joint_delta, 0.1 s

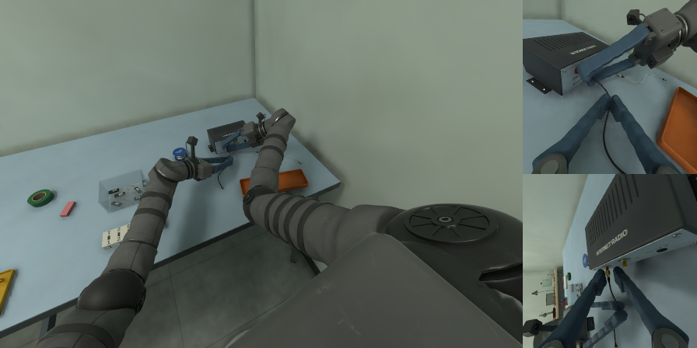R joints 51 -8 56 73 151 124 -60, 712 -295 46, 58 62 -52, -8 -60 -80, 15. L joints 47 -16 -31 44 -127 58 -72, 651 -268 27, 21 -89 -41, -95 -29 14, 0. Camera 87 -45 577, 57 -38 -73, -56 -83 0

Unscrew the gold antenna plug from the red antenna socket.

R527506591454506528463491 L500500500500500501499501
